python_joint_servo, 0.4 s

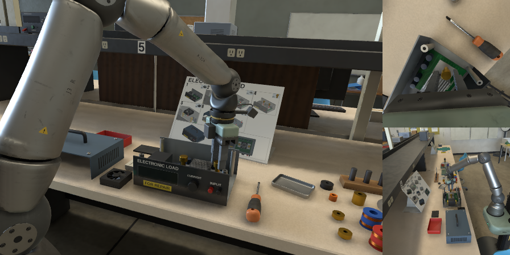R joints 26 19 -6 102 2 59 19, 455 -252 84, 0 0 -100, -79 -61 0, 34. Torso joints 442. Base. Camera -194 -362 388, 91 28 -30, 31 -95 6
arm.servo_j([0.457, 0.327, -0.104, 1.786, 0.033, 1.029, 0.340])
arm.gripper.move(0.034)
torso.move(0.442)
base.move(0.000, 0.000, 0.000)

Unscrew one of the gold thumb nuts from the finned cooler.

arm.servo_j([0.348, 0.331, -0.240, 1.790, 0.087, 1.026, 1.256])
